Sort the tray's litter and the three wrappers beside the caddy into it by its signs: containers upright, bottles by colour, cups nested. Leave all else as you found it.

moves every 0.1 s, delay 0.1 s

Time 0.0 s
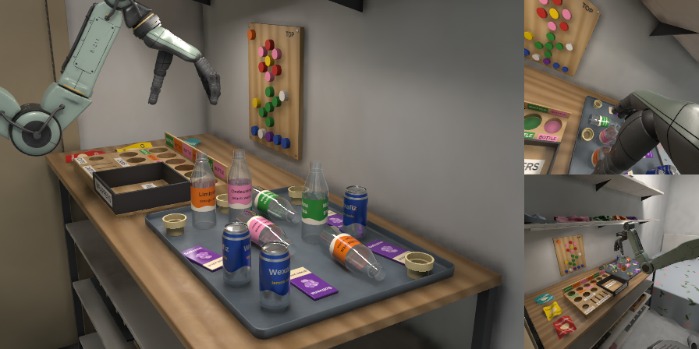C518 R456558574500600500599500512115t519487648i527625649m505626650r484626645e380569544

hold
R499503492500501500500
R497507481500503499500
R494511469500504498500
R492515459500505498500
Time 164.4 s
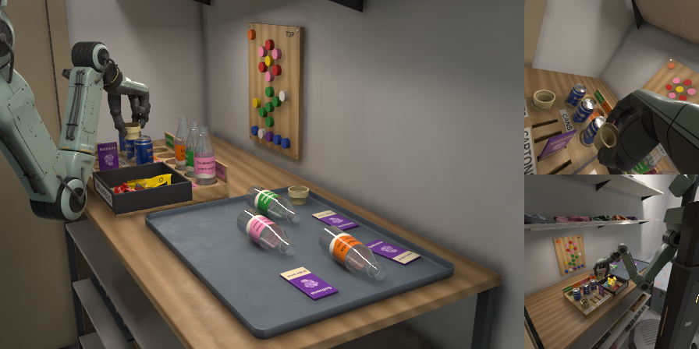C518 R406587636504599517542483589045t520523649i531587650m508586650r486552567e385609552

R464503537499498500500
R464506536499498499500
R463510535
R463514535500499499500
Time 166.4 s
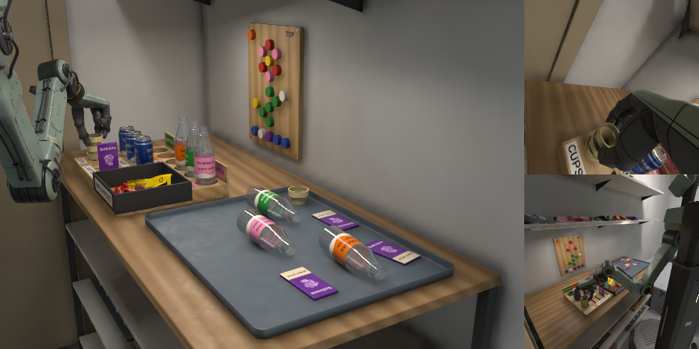C518 R374604667506599514538485591045t520523649i531587650m508586650r486552567e369605561

hold
R500499500t500508499i500497500m500495499
Rt500503500i500499500m500498500
R500499500t500499500i500500499m500501500
R500499500i500501500
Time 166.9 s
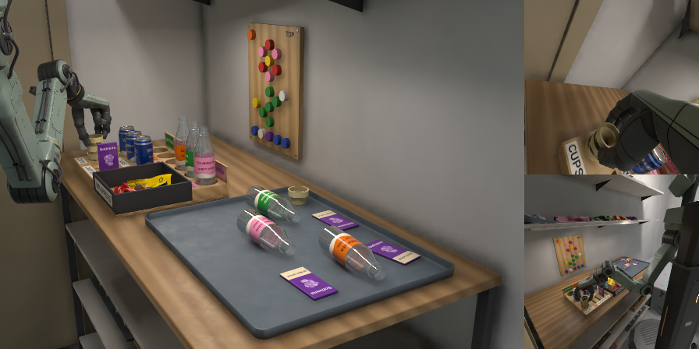C518 R374604667506599514538485591047t520521649i531587650m508587651r486552567e369605561

Rm500501500
R500499500t500499500i500501501m500501500
Rt500498500i500503500m500503500
Rt500494500i500507500m500508500r500499503
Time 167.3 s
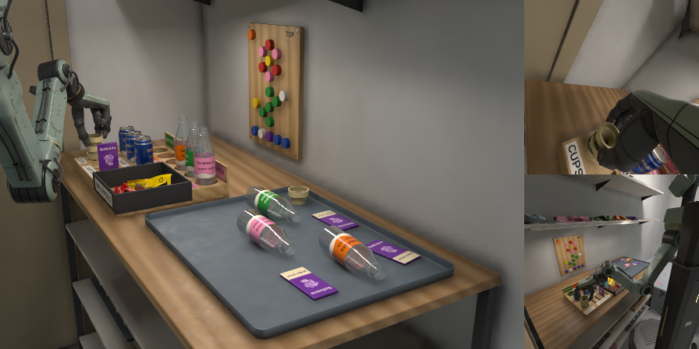C518 R374603667506599514538485591050t520520649i531589650m508589651r486552567e369604562

Rt500493500i500508500m500510500r500498506
R500497500t500496500m500507499r500499506
R500488500r500499507
R504479496i499501500r500499506
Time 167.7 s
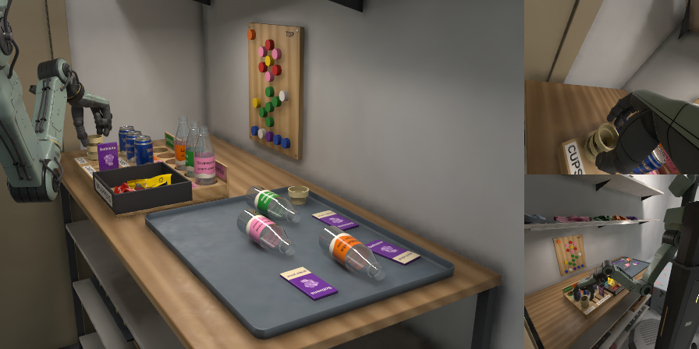C518 R374600666506599514538485591064t520514649i531597650m508598650r487550575e369604563

R514472488r500498505
R525471479501501500500r500499503
R533476472501502501500r500499502
R538483468500502501500t500503500i500497500m500497500
